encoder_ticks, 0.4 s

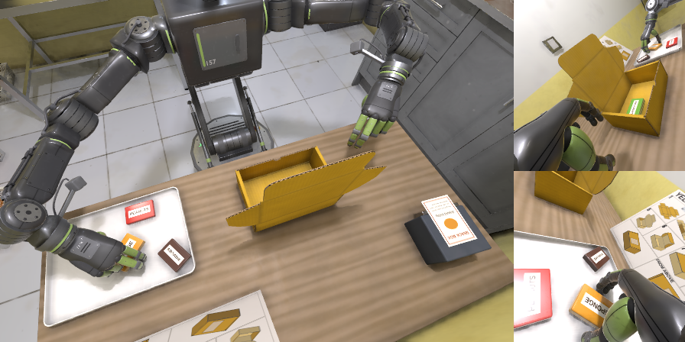R joints 78 50 -54 48 95 -82 -52, 599 -417 839, 0 0 -100, 68 73 0, 73, tips 15 2 125, 24 91 126, 6 91 125, -10 40 66, -22 39 60. L joints 105 63 -90 96 112 -48 -15, 546 225 960, 22 -23 -95, -67 67 -32, 57, tips 15 -11 124, 24 -83 125, 7 -83 125, -10 -40 66, -21 -39 59. Torso joints 246. Base. Camera 791 -144 1447, -43 17 -89, 35 94 1
2935,2613,1439,2597,3129,1120,1451,73,15,2,125,24,91,126,6,91,125,-10,40,66,-22,39,60,3242,2770,1024,3144,3318,1502,1873,57,15,-11,124,24,-83,125,7,-83,125,-10,-40,66,-21,-39,59,246,0,0,2048

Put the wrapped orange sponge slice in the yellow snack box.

2935,2613,1439,2597,3129,1120,1451,50,15,13,125,24,79,126,6,78,125,-10,40,65,-21,39,60,3243,2770,1024,3144,3317,1502,1874,56,15,-11,124,24,-82,125,7,-82,125,-10,-40,66,-21,-39,59,246,0,0,2048
